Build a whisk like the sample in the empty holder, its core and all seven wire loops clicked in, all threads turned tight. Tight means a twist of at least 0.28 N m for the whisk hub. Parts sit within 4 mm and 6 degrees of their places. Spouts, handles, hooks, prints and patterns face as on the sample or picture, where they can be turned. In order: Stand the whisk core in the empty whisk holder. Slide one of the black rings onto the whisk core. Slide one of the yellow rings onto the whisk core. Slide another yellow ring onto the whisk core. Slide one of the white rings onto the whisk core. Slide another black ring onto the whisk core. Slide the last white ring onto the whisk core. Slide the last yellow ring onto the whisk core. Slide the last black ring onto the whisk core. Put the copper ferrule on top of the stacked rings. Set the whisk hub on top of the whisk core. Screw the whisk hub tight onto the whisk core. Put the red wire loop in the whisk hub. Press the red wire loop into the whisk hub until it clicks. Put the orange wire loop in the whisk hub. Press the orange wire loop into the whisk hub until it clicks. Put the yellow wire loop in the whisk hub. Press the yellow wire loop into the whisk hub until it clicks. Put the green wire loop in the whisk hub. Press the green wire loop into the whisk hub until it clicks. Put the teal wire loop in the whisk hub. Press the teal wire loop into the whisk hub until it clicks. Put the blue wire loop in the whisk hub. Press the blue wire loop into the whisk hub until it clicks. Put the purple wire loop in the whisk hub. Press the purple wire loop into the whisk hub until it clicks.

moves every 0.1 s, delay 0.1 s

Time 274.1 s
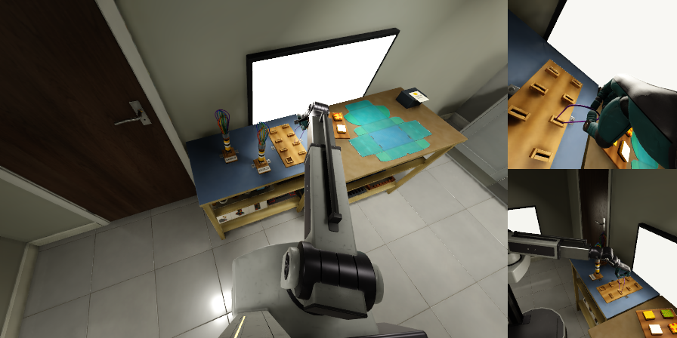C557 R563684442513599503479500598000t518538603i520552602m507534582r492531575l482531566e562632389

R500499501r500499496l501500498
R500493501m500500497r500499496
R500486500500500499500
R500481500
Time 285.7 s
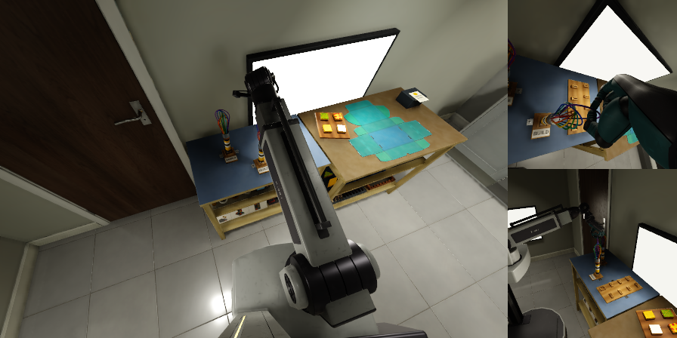C557 R511638407510599488527509596000t518539604i520552603m507534579r492530571l483531564e510592363

R501510501501499500500
hold
Rt500501499i500498498
R501500501
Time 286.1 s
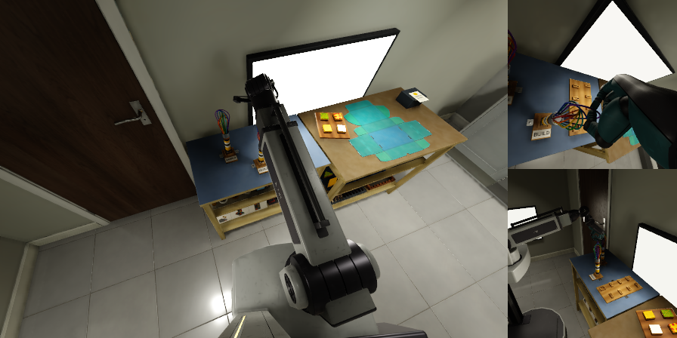C557 R511641407510599489526508596000t518539604i520552602m507534579r492530571l483531564e510595362

hold
R500501501499500501500
hold
R501500501499500501500
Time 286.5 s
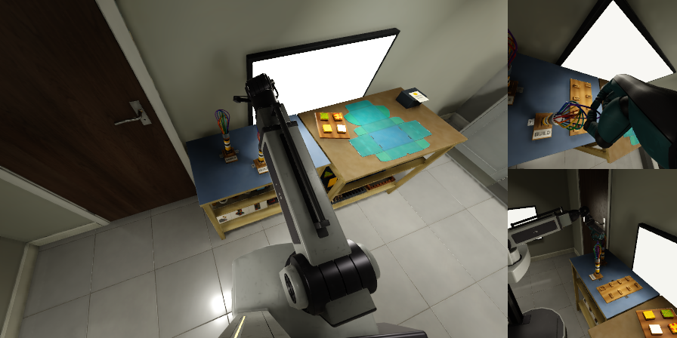C557 R511641407509599488526509596000t518539604i520552602m507534579r492530571l483531564e510595363

R501500501
hold
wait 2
R501501501499500501500
hold
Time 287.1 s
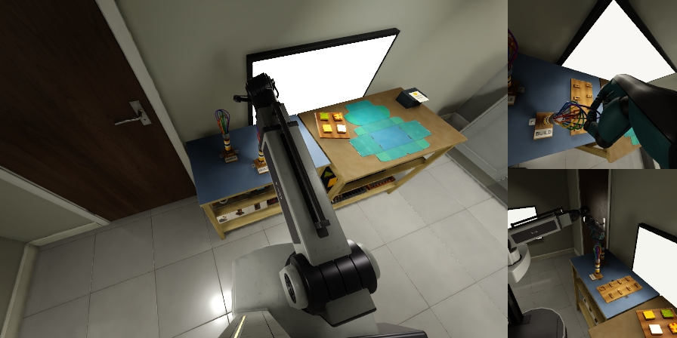C557 R511641407509599487526510596000t518539604i520552602m507534579r492530571l483531564e511595363

R501502501
R501502501
R501503501
R501503501
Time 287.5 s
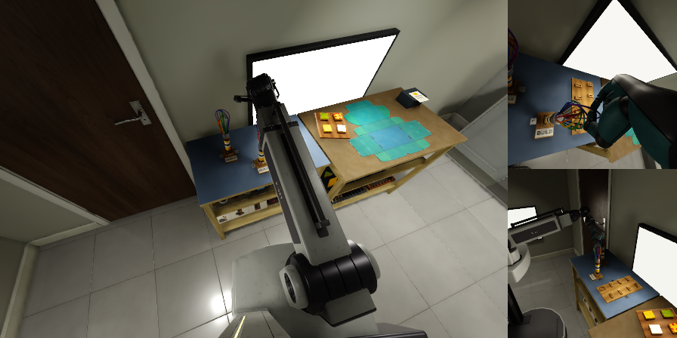C557 R511642407508599487525511596000t518539604i520552602m507534579r492530571l483531564e511595363

R501503501
R501504501500501500500
R501504500500503500500
R501498501500499500500t500502499i500498499
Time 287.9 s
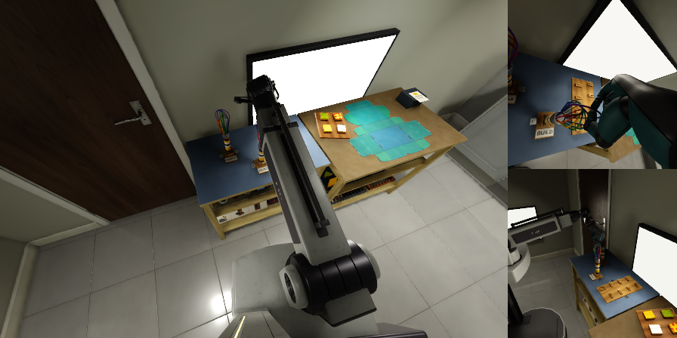C557 R511644407508599487527511596000t518539603i520551601m507534579r492530571l483531564e511596363

Ri500499500
R501499501
hold
Rt500501500
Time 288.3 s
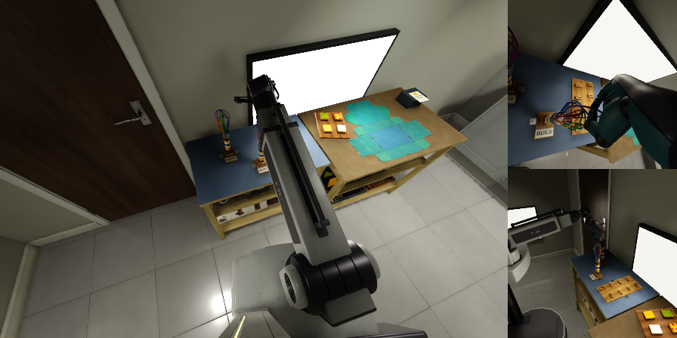C557 R511643407508599487525511596000t518540603i520550601m507534579r492530571l483531564e511596363

hold
hold
R500500500500502500500
hold
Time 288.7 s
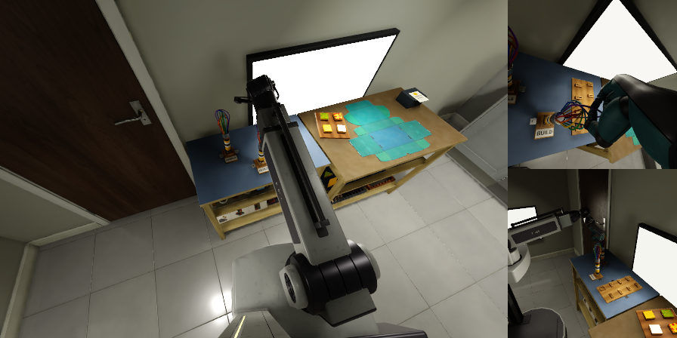C557 R511643407508599487526511596000t517541603i520550601m507534579r492530571l483531564e511596363

R500500500500502500500
R501500501500502501500
R501500501500502500500
R500501500500502500500
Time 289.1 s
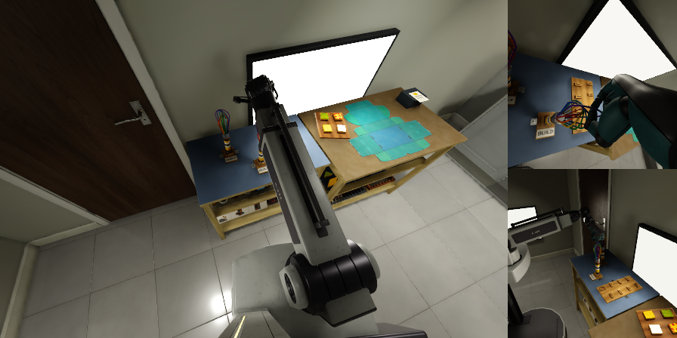C557 R511643407507599487529510595000t517541603i520550601m507534579r492530571l483531564e510596363

hold
R501501501
R501502501
R501503501
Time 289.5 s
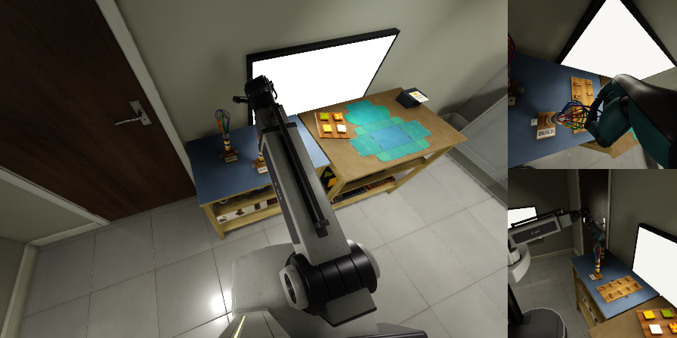C557 R511644407507599487530510595000t517541603i520550601m507534579r492530571l483531564e510596363

R501503501
R501502501
R501502501
R501502501
